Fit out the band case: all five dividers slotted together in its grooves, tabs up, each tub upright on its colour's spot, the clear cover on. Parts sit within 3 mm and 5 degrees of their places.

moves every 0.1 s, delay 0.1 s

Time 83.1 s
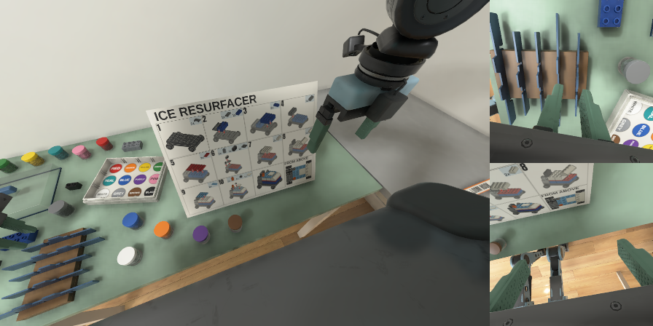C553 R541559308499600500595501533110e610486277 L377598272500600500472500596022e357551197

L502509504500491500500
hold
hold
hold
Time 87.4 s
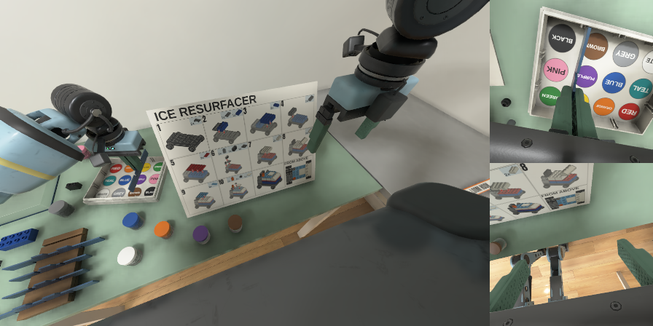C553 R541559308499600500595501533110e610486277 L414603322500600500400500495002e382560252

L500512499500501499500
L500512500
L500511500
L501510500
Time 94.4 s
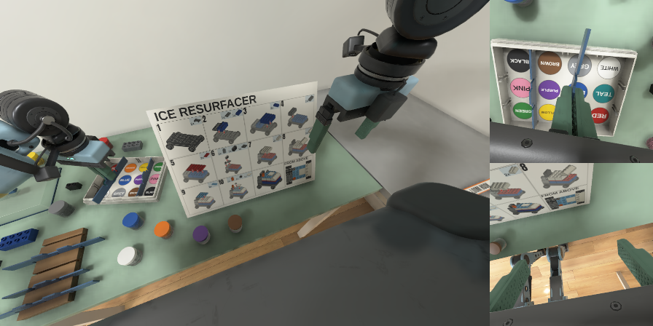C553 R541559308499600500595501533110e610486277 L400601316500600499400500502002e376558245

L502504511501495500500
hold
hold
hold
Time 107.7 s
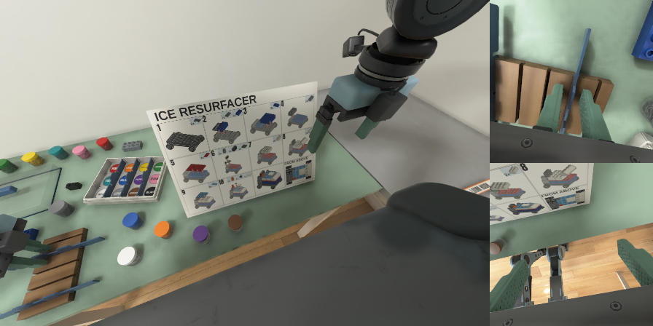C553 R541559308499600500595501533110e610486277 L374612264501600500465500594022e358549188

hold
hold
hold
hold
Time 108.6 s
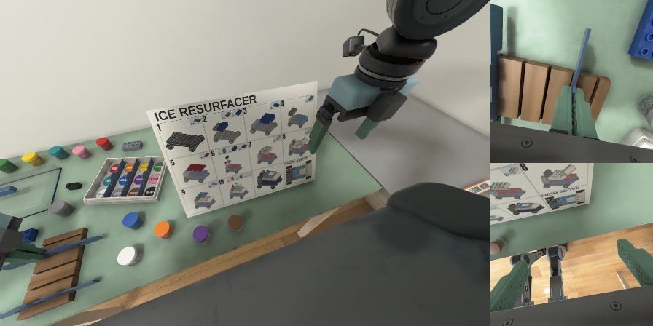C552 R541559308499600500595501533110e610486277 L374605265501600501466500594002e357548188

L509474529500503500500e499504531
L514487544500506500500e502512548
L517496552500507500500e506515555
L518500553500508501500e511515557
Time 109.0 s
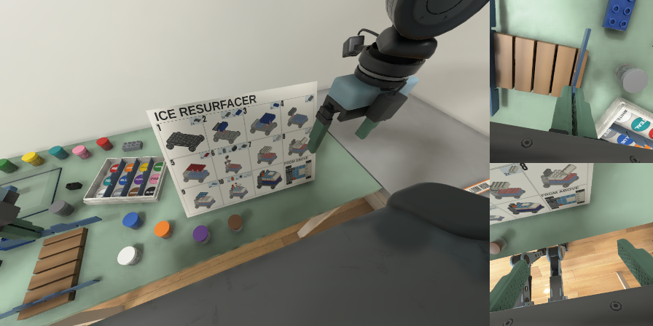C553 R541559308499600500595501533110e610486277 L379597279502600500472500596002e358552207

L518500552500508501500e514511554
L517500551501508500500
L516501551501508501500
L517503551500508501500
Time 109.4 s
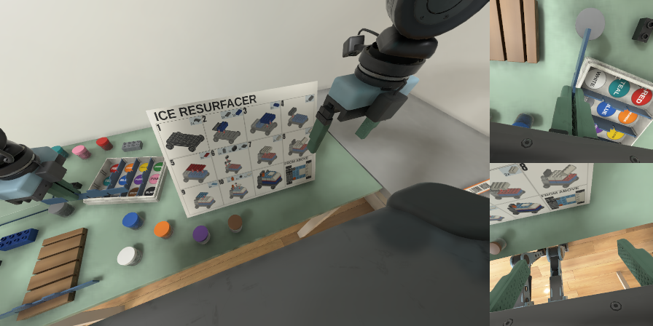C553 R541559308499600500595501533110e610486277 L386597302501600500484500599002e366556231

L517507550500508500500
L515510547501507500500
L511509535501504501500
L507507523501502501500
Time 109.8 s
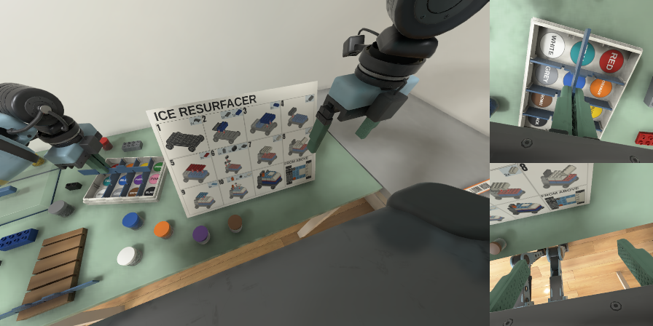C553 R541559308499600500595501533110e610486277 L394600322501600499494501600002e378556249

L503503511
hold
hold
hold
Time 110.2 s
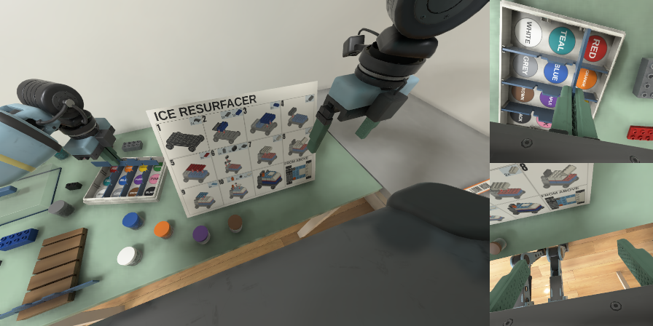C553 R541559308499600500595501533110e610486277 L395601327500600500495500600002e380556251

L500506499
L500512499500500499500
L500513499
L500512500500500499500
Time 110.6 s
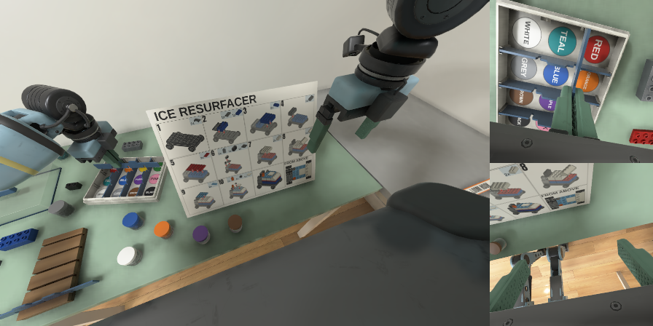C553 R541559308499600500595501533110e610486277 L395605326501600500495500600002e380558250

L500512500
L500511500
L500510500
L500510500
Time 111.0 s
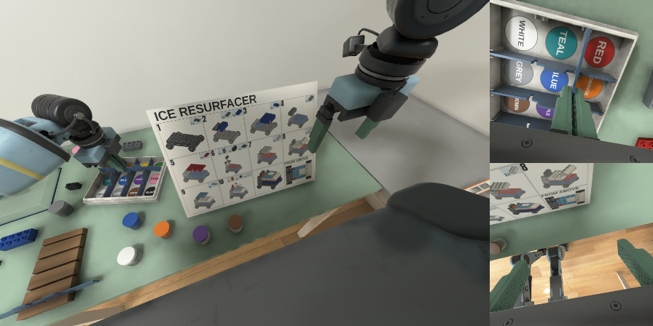C553 R541559308499600500595501533110e610486277 L395611326501600500495500600002e380560250

L500510500
L501509500
hold
L500504500
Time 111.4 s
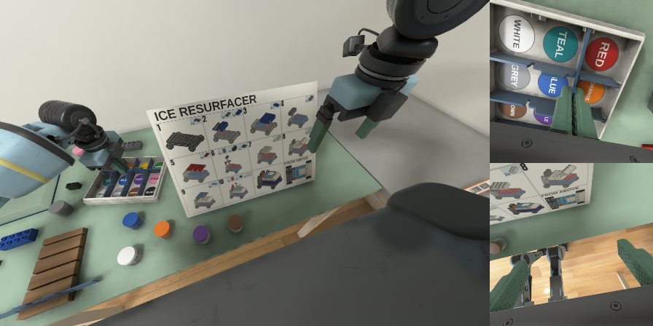C552 R541559308499600500595501533110e610486277 L395613327501600500495500600002e380561250

hold
hold
L500500500
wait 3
L500500501500500500516
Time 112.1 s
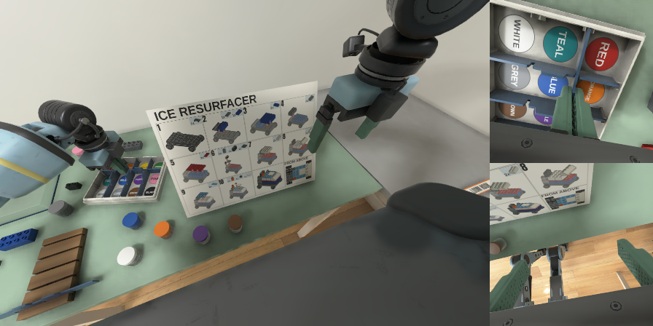C553 R541559308499600500595501533110e610486277 L395613326501600500495500600002e380561250

hold
L500500500
hold
L500498500
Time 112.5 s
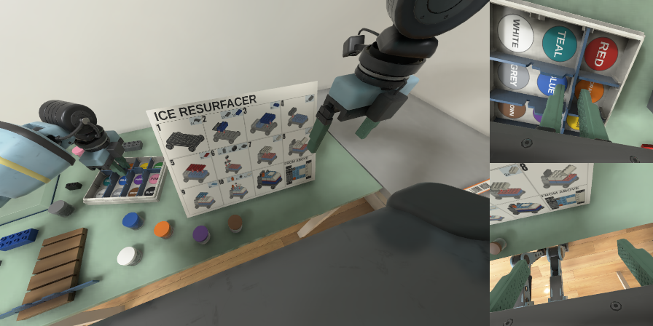C553 R541559308499600500595501533110e610486277 L395613326501600500495500600018e380561250

L500494500
L500486497500500500504
L499475489
L497472478500498500500
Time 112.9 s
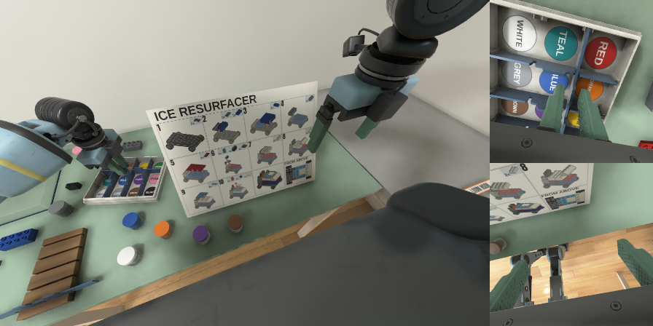C553 R541559308499600500595501533110e610486277 L395606324501600500495500600022e378558248

L494481464500496500500
L492491453500495499500
L492497449500495499500
L492500448500495500500
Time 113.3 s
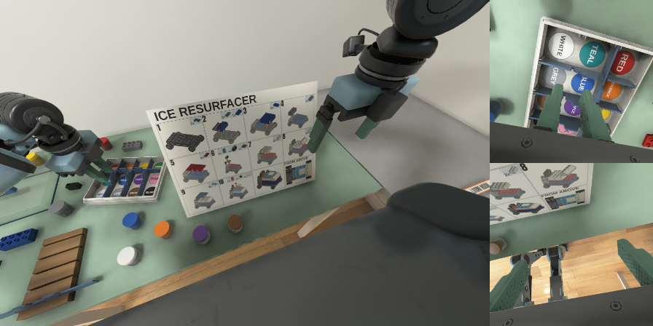C553 R541559308499600500595501533110e610486277 L392601306502600501489499599022e367558232

L493501448499494500500
L493501449499494499500
L492501449499494499500
L492501448499494500500
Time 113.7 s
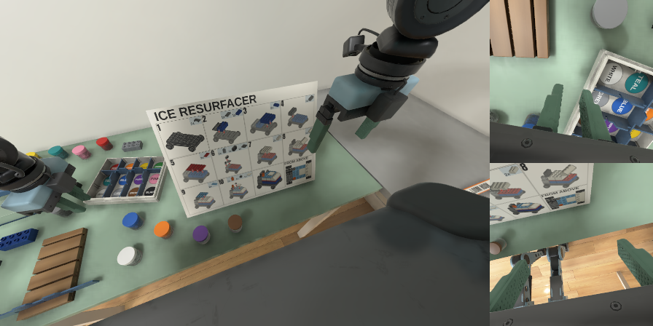C553 R541559308499600500595501533110e610486277 L388601284502600501480499598022e360555211

L492500448499494500500
L493500449500494499500
L493501449500494499500
L493502450499495500500
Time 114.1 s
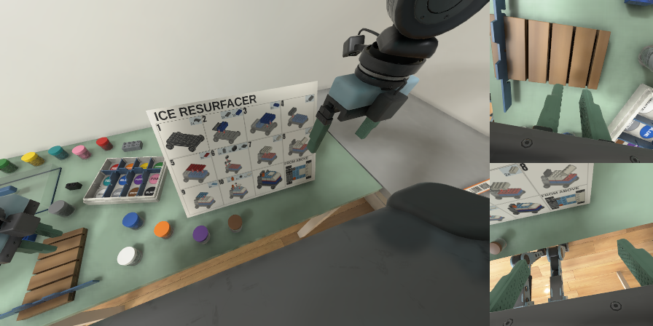C553 R541559308499600500595501533110e610486277 L385601264501600501472499596022e357547187

L493503452499496500500
L494503457499496499500
L495503470
L497502482500499500500
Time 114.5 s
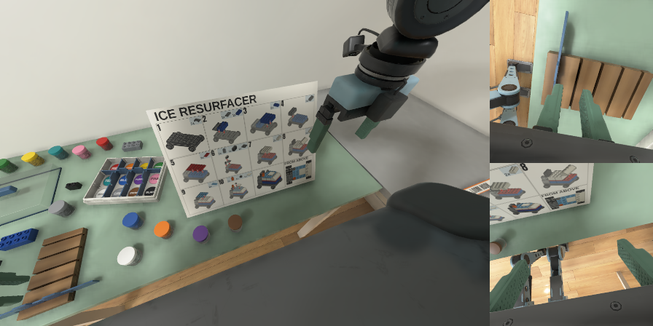C552 R541559308499600500595501533110e610486277 L382603243502600501466500594022e361535169

L499501493
hold
hold
hold
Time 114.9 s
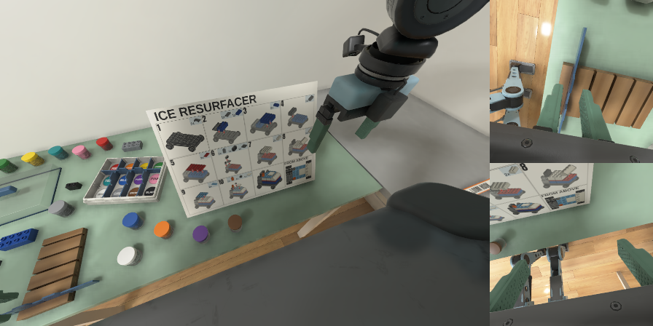C553 R541559308499600500595501533110e610486277 L382603241501600501465500594022e362533167

L499504500
L499509500
L499515500
L500519500
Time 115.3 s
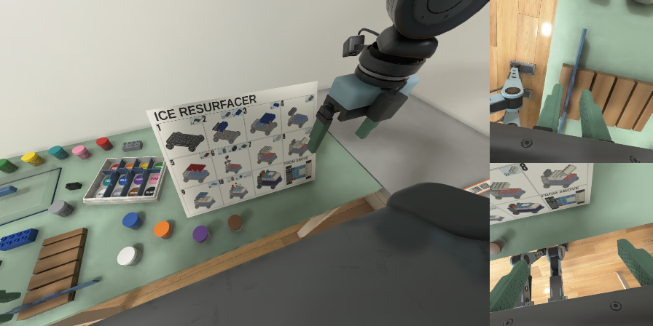C553 R541559308499600500595501533110e610486277 L381607241501600501465500594022e362534168

L500517500500500501500
L500511500
L500505500
hold
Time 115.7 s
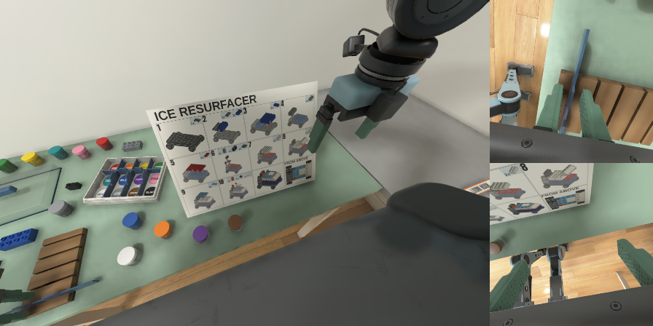C553 R541559308499600500595501533110e610486277 L381612241501600501465500594022e361535169

L500500500
L500500500500500500478
hold
hold
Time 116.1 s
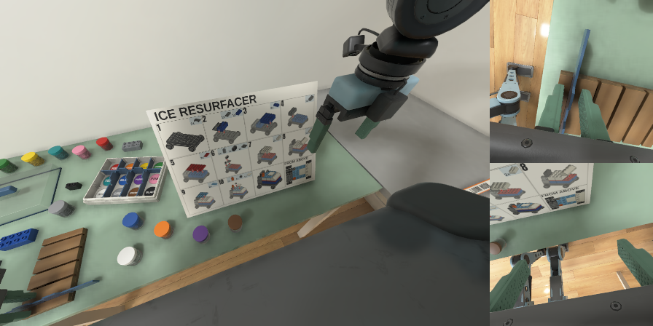C553 R541559308499600500595501533110e610486277 L381612241500600501465500594006e361535169

hold
hold
hold
L500493500
L500484501
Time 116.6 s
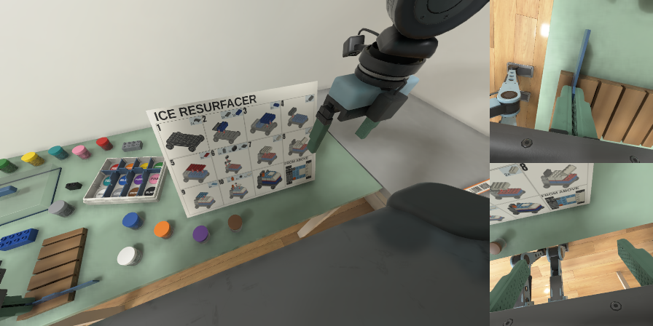C553 R541559308499600500595501533110e610486277 L381611241501600501465499594002e361535169

L500473504
L502466510500501500500
L505473526499503500500
L508486543499504500500
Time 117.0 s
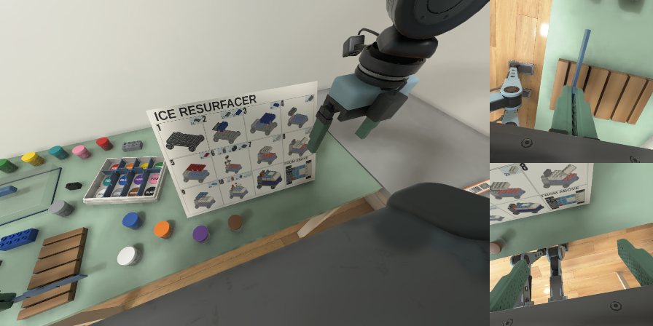C552 R541559308499600500595501533110e609486277 L383598250501600500468500595002e360537173

L509495552500505500500e490534558
L509499552500506500500e495529556
L509500551500507501500e500524556
L510501552501507501500e505520556
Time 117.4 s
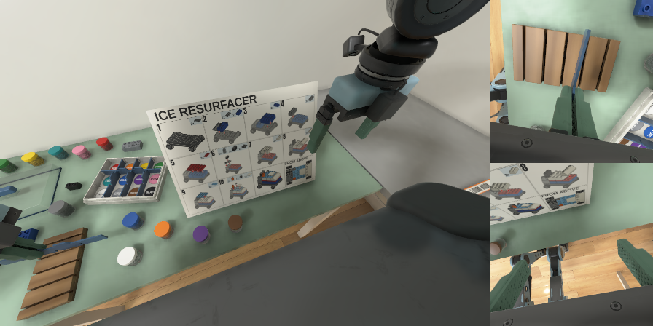C552 R541559308499600500595501533110e610486277 L387597272501600500478500597002e357551198

L510500553501507500500
L510501551500507500500
L510502551500507501500
L509504551501507501500
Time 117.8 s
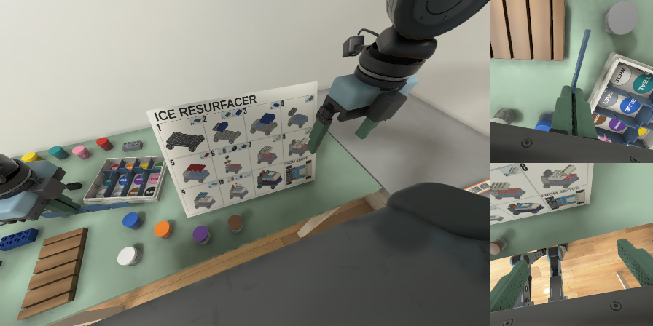C553 R541559308499600500595501533110e610486277 L392598295501600499488501599002e363557222

L509507550501506500500
L508510545501505500500
L506510534
L504506522501502500500
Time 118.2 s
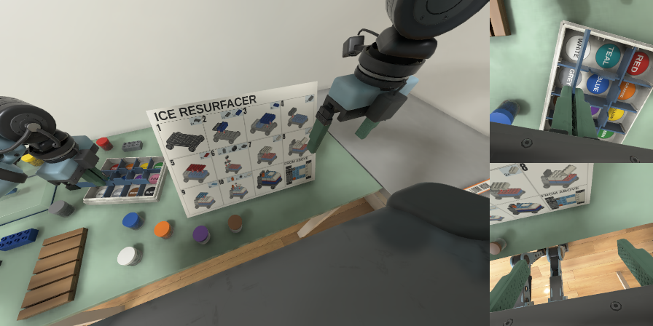C553 R541559308499600500595501533110e610486277 L395601311501600500494501600002e371559238

L501503510
hold
hold
hold
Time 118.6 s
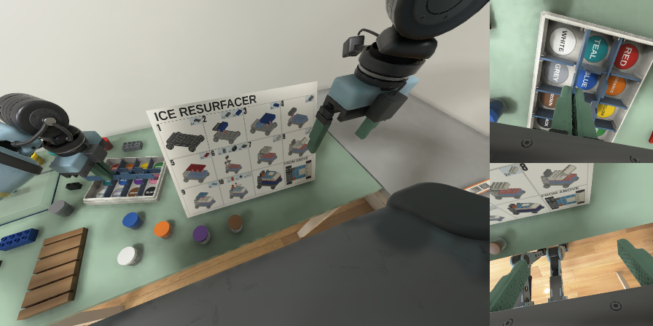C553 R541559308499600500595501533110e610486277 L395602314501600500495500600002e372559240

L500506500
L500511500
L500513500
L500512500
